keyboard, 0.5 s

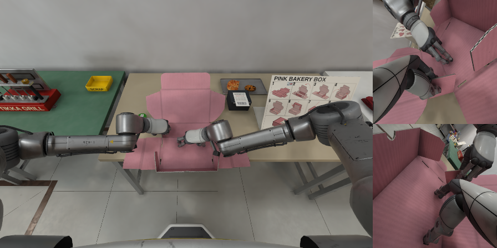R 29 716 423, 1 97 25, -99 -3 12, 104, tips 9 -10 132, 27 115 134, 7 113 135, -11 44 71. L -122 653 462, -7 88 48, -99 -1 -12, 0, tips 17 -43 134, 25 -57 135, 7 -57 134, -11 -45 61. Base. Head 0 52. Camera 731, 0 79 62, 100 0 0

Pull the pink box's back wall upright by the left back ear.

R> x1 index -2 -1 0 L> d15 f11 s16 i4 q19 j1 ring 0 -2 -1
